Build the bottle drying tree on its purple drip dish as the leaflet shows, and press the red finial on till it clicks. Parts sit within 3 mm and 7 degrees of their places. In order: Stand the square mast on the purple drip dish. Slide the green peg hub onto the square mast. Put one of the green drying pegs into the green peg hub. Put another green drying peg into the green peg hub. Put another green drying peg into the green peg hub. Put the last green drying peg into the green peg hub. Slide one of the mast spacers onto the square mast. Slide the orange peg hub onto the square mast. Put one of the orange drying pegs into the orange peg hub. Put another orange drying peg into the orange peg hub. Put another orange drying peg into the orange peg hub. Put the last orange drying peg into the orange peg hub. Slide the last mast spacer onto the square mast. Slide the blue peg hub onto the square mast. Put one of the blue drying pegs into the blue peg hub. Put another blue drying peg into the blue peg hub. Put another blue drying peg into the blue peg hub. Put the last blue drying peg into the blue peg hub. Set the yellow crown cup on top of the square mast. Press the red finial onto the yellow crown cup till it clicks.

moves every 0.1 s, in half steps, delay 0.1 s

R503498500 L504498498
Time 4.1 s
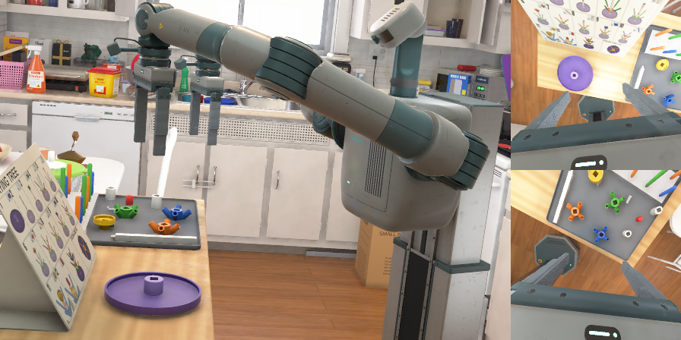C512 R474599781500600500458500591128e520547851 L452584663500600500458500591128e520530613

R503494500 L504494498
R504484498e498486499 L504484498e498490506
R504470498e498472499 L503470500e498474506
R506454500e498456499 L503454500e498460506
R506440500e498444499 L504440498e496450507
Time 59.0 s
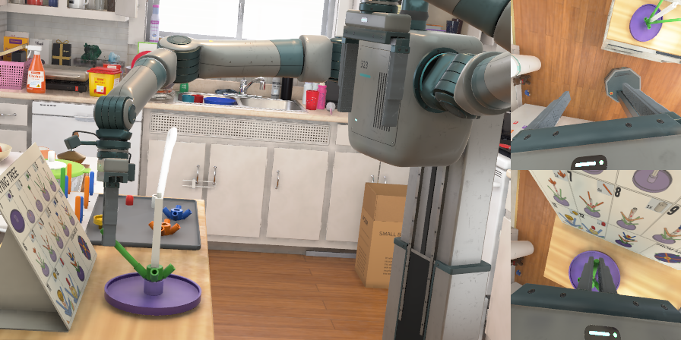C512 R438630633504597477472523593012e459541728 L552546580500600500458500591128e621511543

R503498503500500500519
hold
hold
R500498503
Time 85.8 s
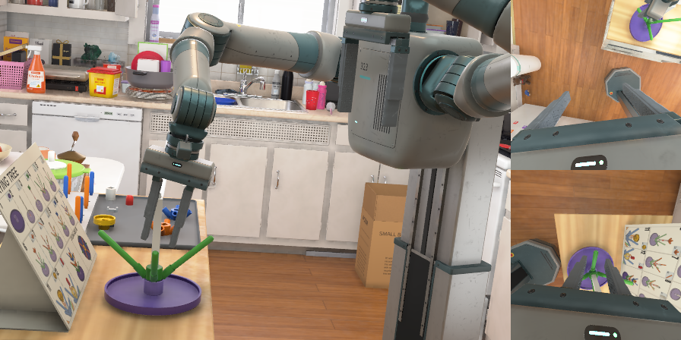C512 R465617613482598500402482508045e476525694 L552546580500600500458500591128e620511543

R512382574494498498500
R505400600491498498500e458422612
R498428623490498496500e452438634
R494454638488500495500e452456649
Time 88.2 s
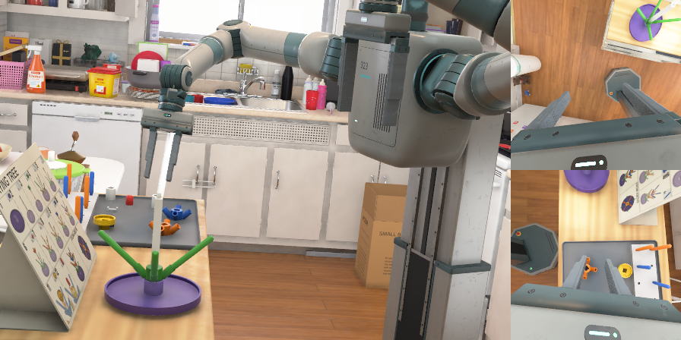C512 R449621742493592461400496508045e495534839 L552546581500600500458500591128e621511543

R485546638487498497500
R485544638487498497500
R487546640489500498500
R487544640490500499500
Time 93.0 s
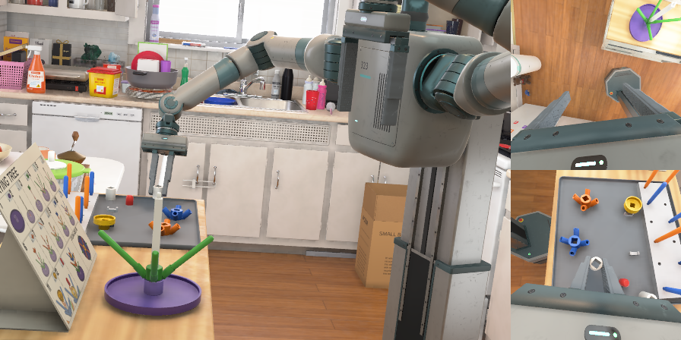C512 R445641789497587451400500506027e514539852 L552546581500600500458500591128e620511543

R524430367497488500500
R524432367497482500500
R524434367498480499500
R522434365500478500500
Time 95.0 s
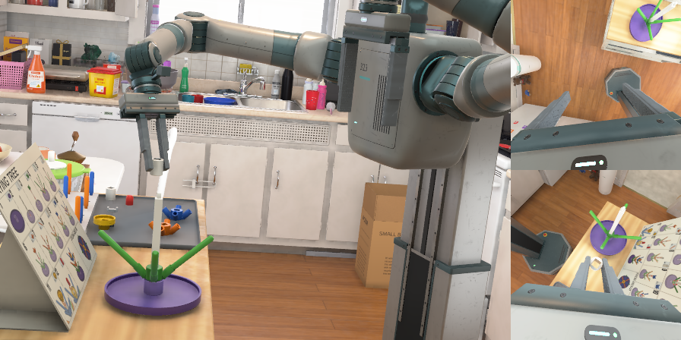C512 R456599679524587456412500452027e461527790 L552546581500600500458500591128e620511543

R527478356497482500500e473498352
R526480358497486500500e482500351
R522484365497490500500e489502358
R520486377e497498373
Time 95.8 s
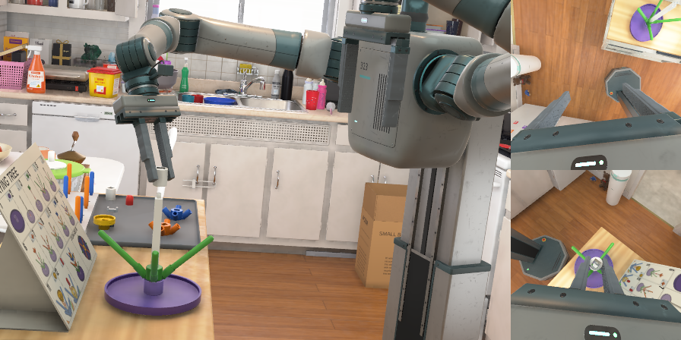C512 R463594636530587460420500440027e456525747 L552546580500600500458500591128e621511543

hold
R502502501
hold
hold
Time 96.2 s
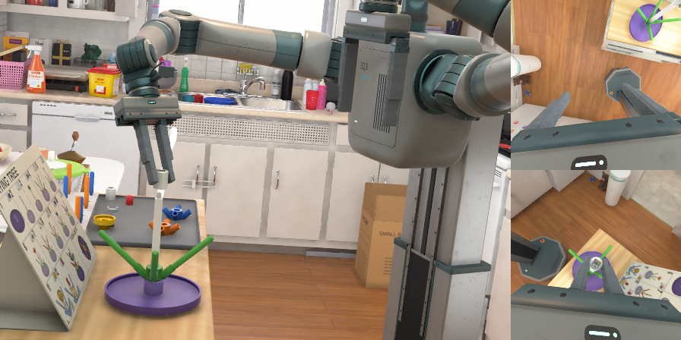C512 R463595634530586459420500440027e456526745 L552546581500600500458500591128e621511543

hold
hold
hold
hold
R501498508
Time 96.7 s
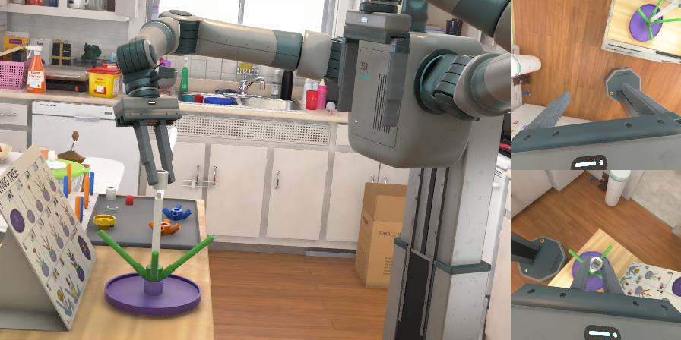C512 R463595634530586459420500440027e456526745 L552546580500600500458500591128e621511543

hold
hold
hold
hold
R499504504501500498500
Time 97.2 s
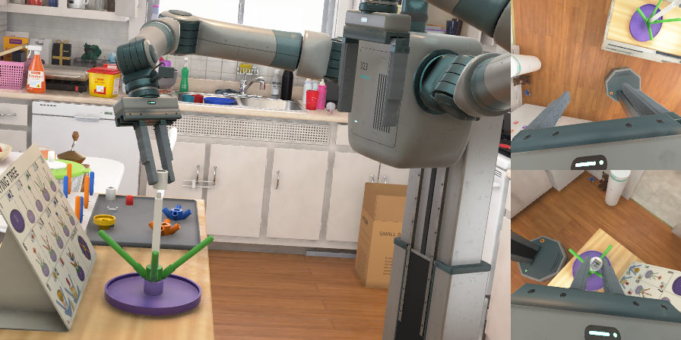C512 R463595635530586459420500440027e456526746 L552546581500600500458500591128e621511543

R498510506503500500500
R498518506
R499524504
R500528503
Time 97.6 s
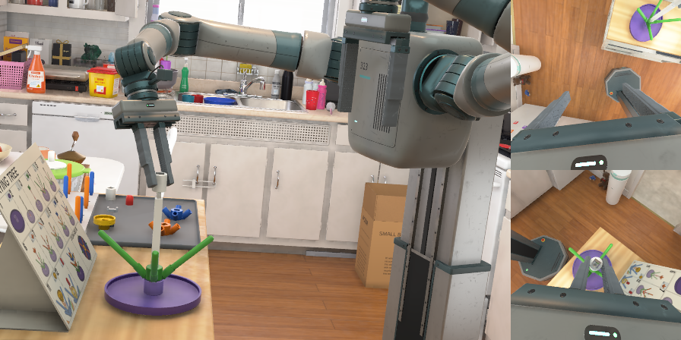C512 R462597635530587461420501440027e456527745 L552546580500600500458500591128e621511543

R502530504500502500500
R502542504e500522494
R502558504e499532492
R502580504e499546489
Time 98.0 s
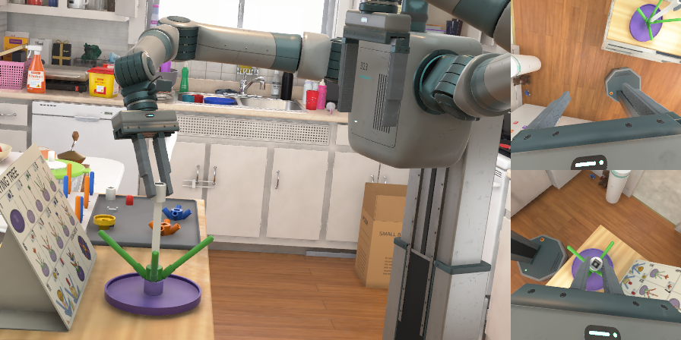C512 R462603635530587461419501441027e456530745 L552546580500600500458500591128e621511543

R502594501e500558484
R502604501e503564487
R503608503e503568484 Le496500499
R502602504e506564487
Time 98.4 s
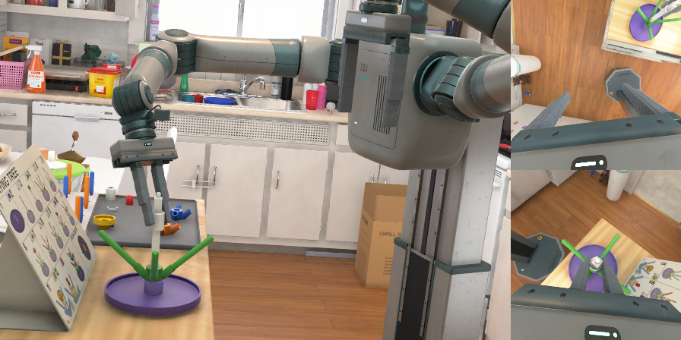C512 R462621635530587461419501441027e456540743 L552546580500600500458500591128e621511543

R502598504e508564485
R503578503e508552488
R502558501e506540487
R502534504
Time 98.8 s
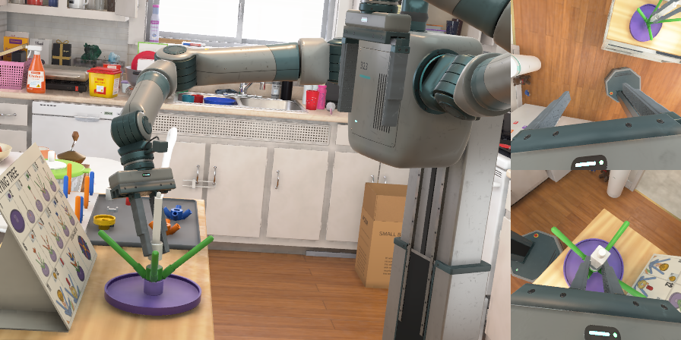C512 R463634635530587461419501441027e457548741 L552546580500600500458500591128e621511543

R500514503
hold
hold
hold
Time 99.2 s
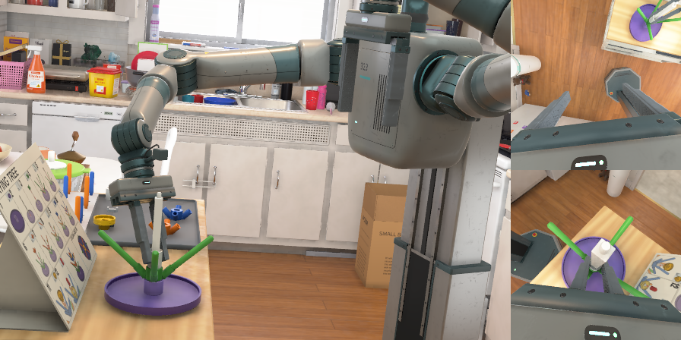C512 R462637635530587460419500441027e458550741 L552546581500600500458500591128e620511543

R502502504500500500516
hold
hold
hold
hold
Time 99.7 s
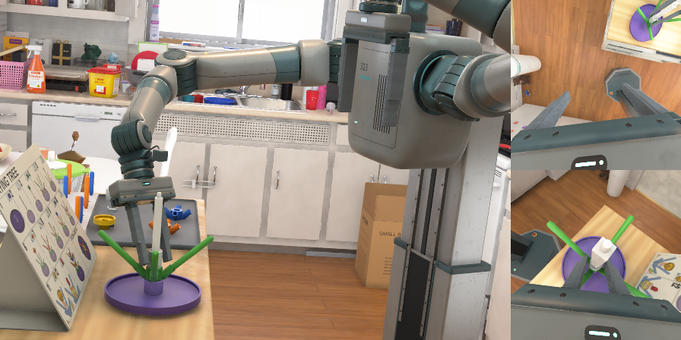C512 R462638635530587460419501441043e458550741 L552546580500600500458500591128e620511543

hold
hold
R494476513
R486454522
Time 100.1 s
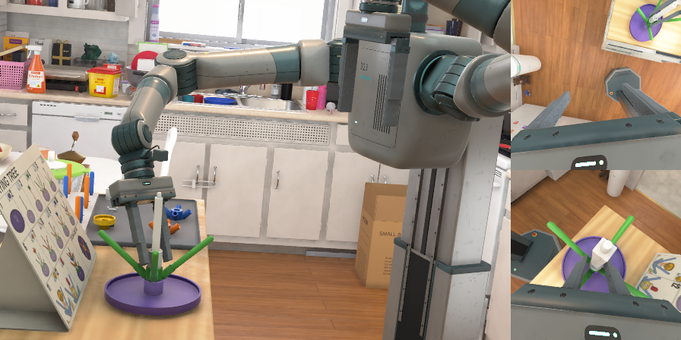C512 R463638635530587460419501441043e458550741 L552546580500600500458500591128e620511543

R477426536
R472412547500498500488e492452543
R466404569500490500500e492448557
R461406588500480500500e494452561
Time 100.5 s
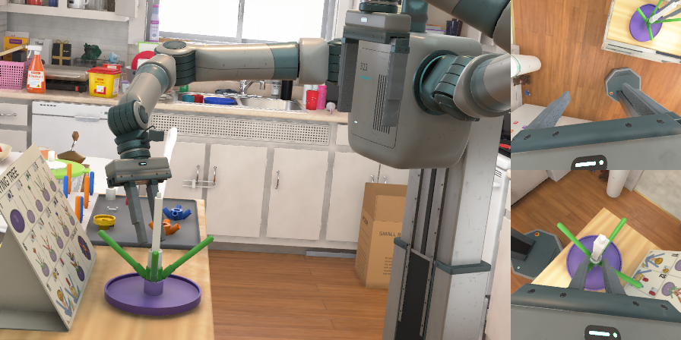C512 R458624642530587461420500440031e456542749 L552546581500600500458500591128e620511543

R461424609500472500500
R460448625500466500500
R464478638501462498500e504502575
R467500644501460498500e506510572
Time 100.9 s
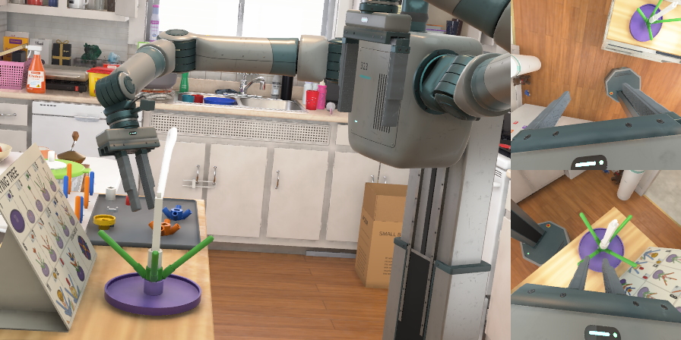C512 R452615658535587465429500429031e456538759 L552546580500600500458500591128e621511543

R474518648501460498500e509516572
R480526647500462500500e509520569
R486534647500462500500e513522570
R491538647500462500500e513520564
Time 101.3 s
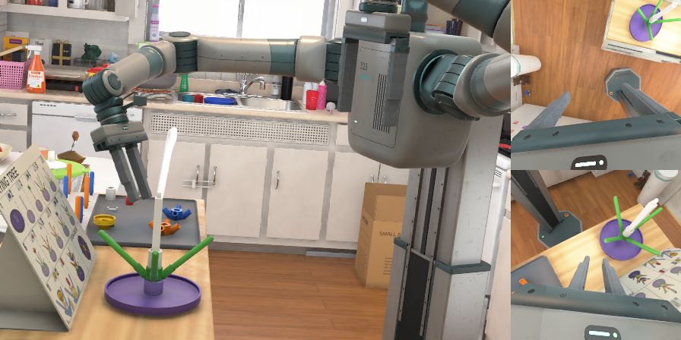C512 R447618684542587475449500414031e457541775 L552546581500600500458500591128e621512543

R497544646500462500500e514522560
R501550647501462498500e517520560
R506552646501462498500e520524560
R508554643500462500500e519520557
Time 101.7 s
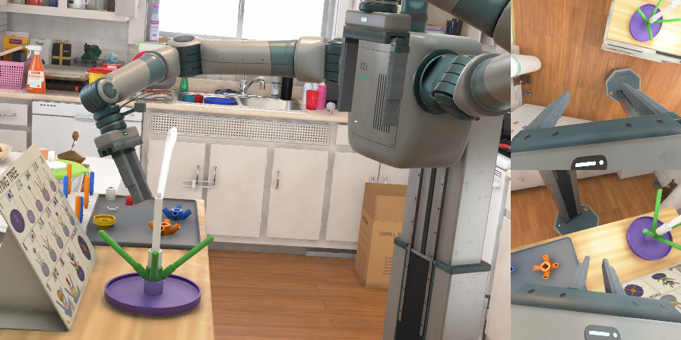C512 R446626708547587484469500405031e460544787 L552546581500600500458500591128e621511543

R509556641500464500500e521522555
R512556638500468500500e524518558
R512554630500478500500
R511552618502486501500
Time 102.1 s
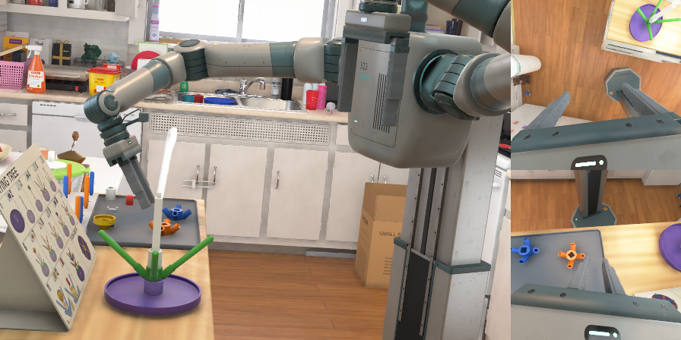C512 R447634728549587492485499401031e463546795 L552546581500600500458500591128e621511543

R508542594
R507534568
R505524539
R503516518
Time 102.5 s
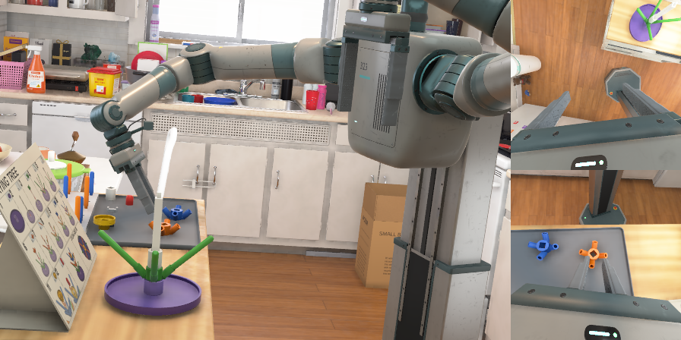C512 R448642743549587494490500401031e468549804 L552546581500600500458500591128e621511543

hold
hold
hold
hold
hold
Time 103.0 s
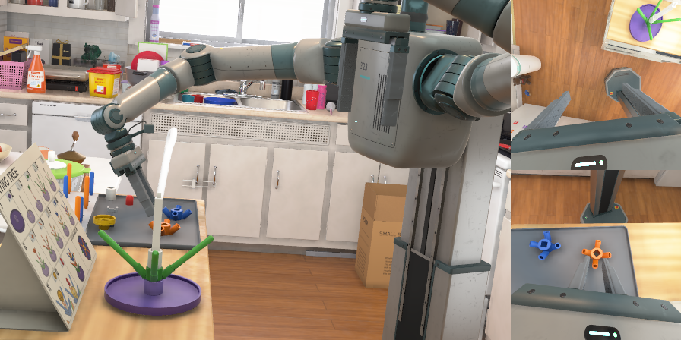C512 R448643744549587495490500401031e468550805 L552546581500600500458500591128e620511543

hold
R501500498
R503500497
hold
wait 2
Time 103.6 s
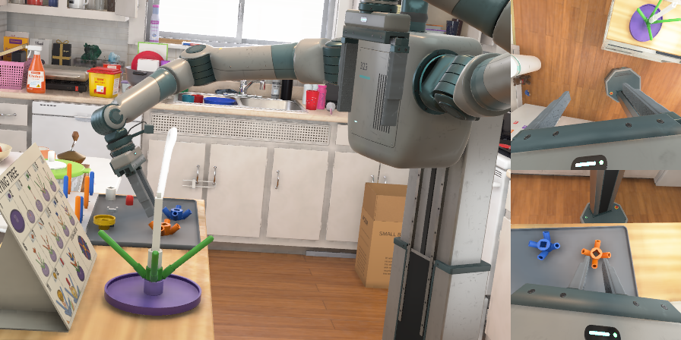C512 R448643744549587495490500401031e468550805 L552546581500600500458500591128e620511543

R502520501
R503542500
R503558500500500497500e491528471
R503556500
R502538501
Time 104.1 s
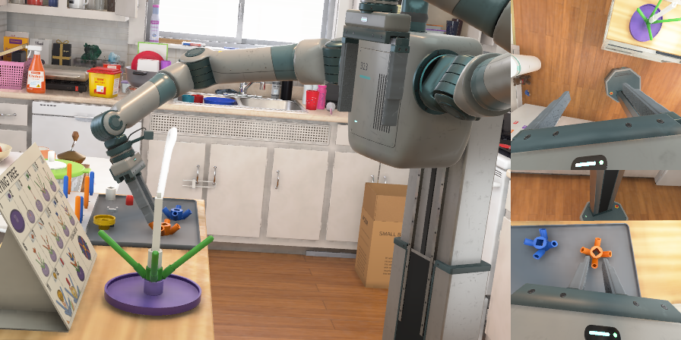C512 R448649744550587495490500401031e468553803 L552546581500600500458500591128e620511543

hold
hold
R503498503500500503469
hold
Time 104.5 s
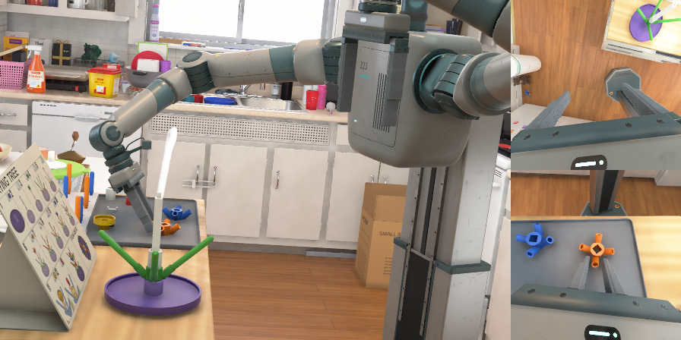C512 R448654744550586495490500401031e467555801 L552546581500600500458500591128e621511543

hold
hold
hold
hold
R503484500
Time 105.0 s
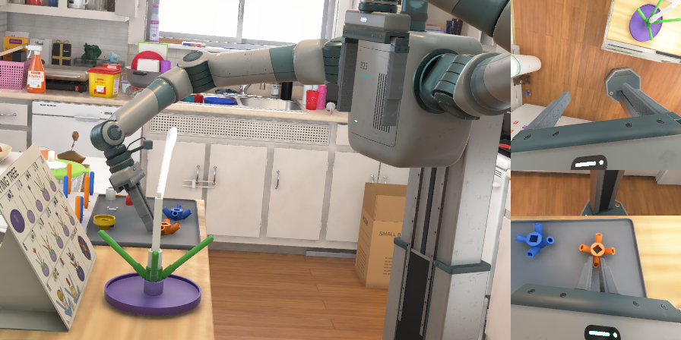C512 R448654744550587495490500401015e468555801 L552546581500600500458500591128e621511543

R503470497
R503460487
R504458471
R505448443
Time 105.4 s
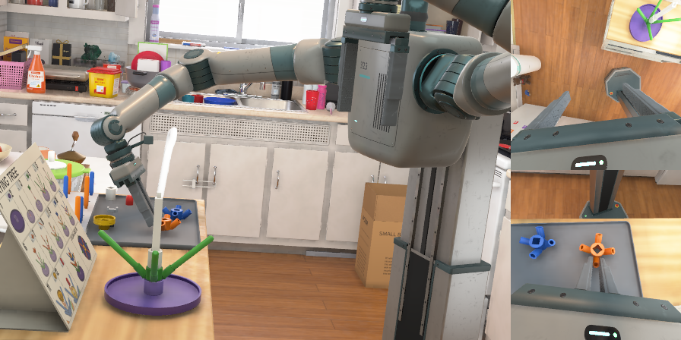C512 R449649742549587495489500401015e467553802 L552546581500600500458500591128e621511543

R507438416500502497500e476478455
R510428394500506497500
R511424384498514499500
R510422379500522500500
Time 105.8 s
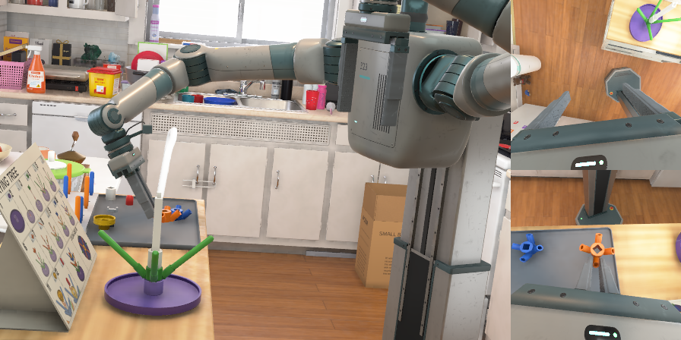C512 R449640729550586494488500401015e465550797 L552546581500600500458500591128e620511543

R510420379500526500500e480470450
R511420382498528499500e479470448
R511418382498530499500e481464449
R509416383497530500500
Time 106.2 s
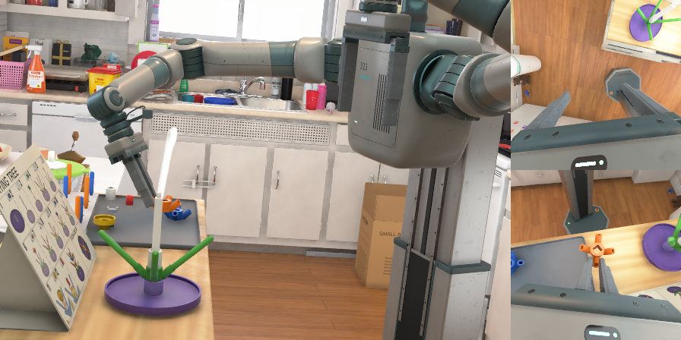C512 R451625707548586486471500404015e460544787 L552546581500600500458500591128e621511543

R508414385497530500500
R509410386497530500500
R511410387498530499500e485460441
R512412386498530499500
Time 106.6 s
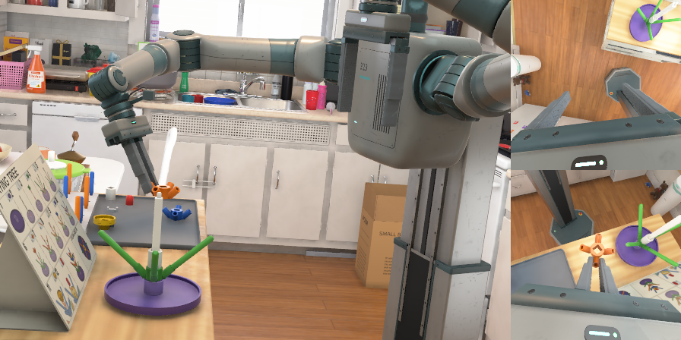C512 R452613690545586478457499410015e459540781 L552546581500600500458500591128e620512543

R514418384498530499500
R515428380498528499500
R519436375497526500500e490466417
R523450371499518502500e492472400
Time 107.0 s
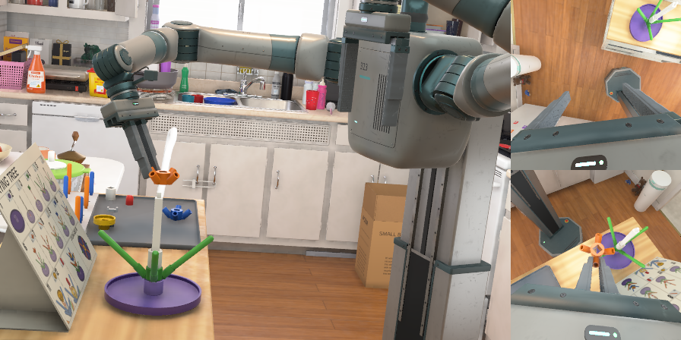C512 R454599668541586470442500419015e456532768 L552546581500600500458500591128e621511543

R524460369499512502500e495476390
R526472376e500488388
R524480388e503496391
R520490414e506500415
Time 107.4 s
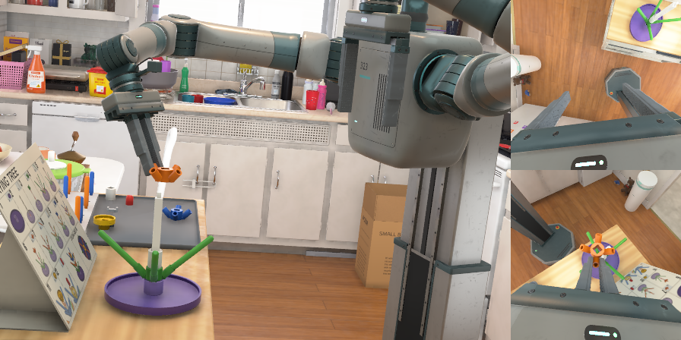C512 R458594649539586468438500422015e456529754 L552546580500600500458500591128e621511543

R514496438e506504436
R508504467e505506464
R505504486
hold
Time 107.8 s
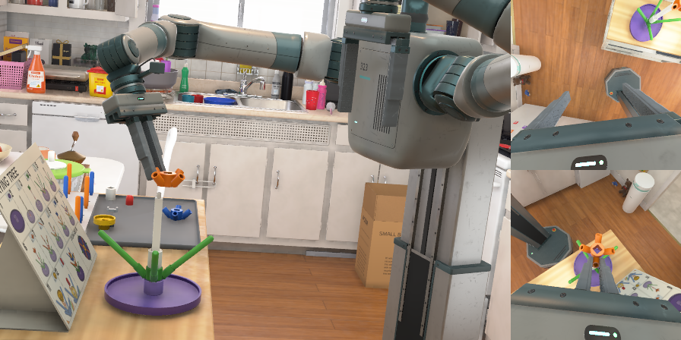C512 R460594638539586468437499422015e457528743 L552546580500600500458500591128e620511543

hold
hold
hold
hold
R502498504
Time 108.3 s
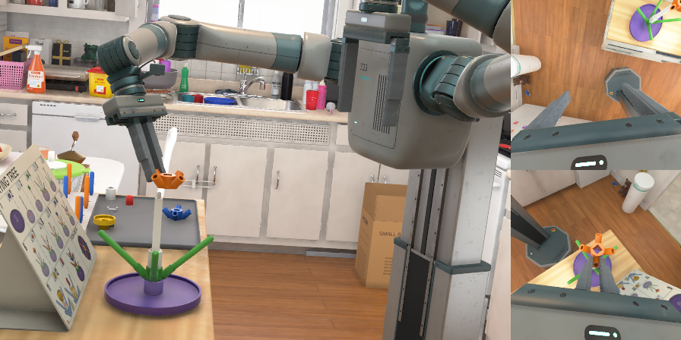C512 R460595638539586468437499422015e457529742 L552546580500600500458500591128e620512543

R500498506
hold
hold
R502498504
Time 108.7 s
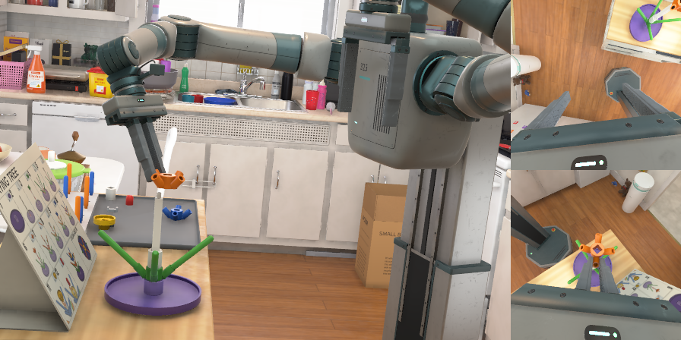C512 R460595638539586468437499422015e457529742 L552546580500600500458500591128e620512543

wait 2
R494504510501502498500
R484510515503504500500
R480512520504504498500
R481512518504504501500
R488516514503502500500
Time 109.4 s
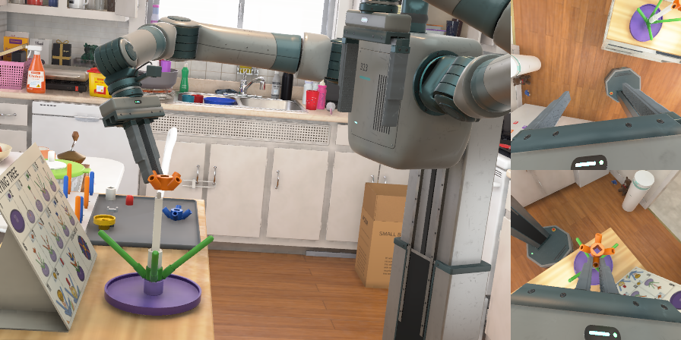C512 R458596640539586468436500423015e456529743 L552546580500600500458500591128e620512543

R495522509
R499528504
R500530503
R500542503e501520490
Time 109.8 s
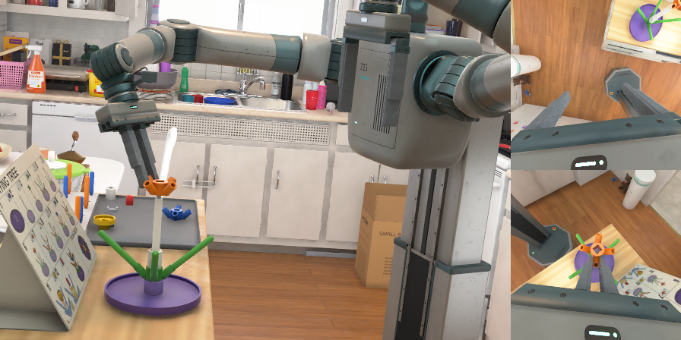C512 R456600641539587469436502424015e456532743 L552546580500600500458500591128e620512543

R502558501
R502580501
R503596500502502501500
R502600501
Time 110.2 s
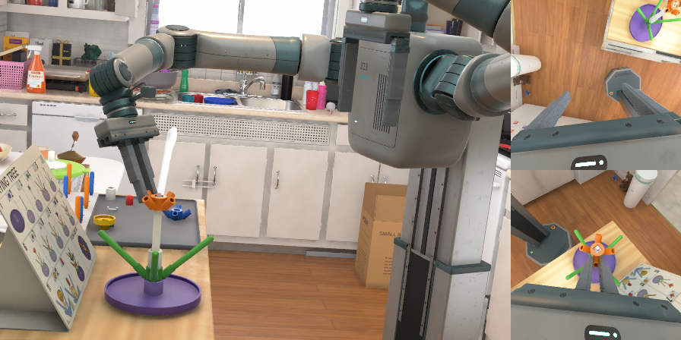C512 R456608641539587469436502423015e456536742 L552546580500600500458500591128e621511543

R503594500e506554481
R502578501
R502558501
R502534504
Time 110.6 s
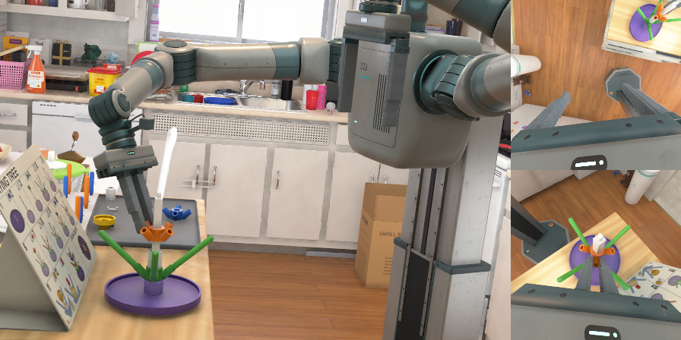C512 R456624640539587469435502424015e457545740 L552546580500600500458500591128e621511543

hold
hold
hold
hold
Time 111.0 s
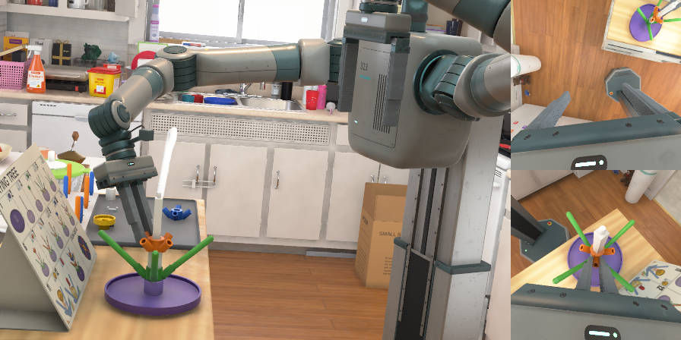C512 R456629640538587469435502424015e457548740 L552546581500600500458500591128e621511543

R500500503500500500516
hold
hold
hold
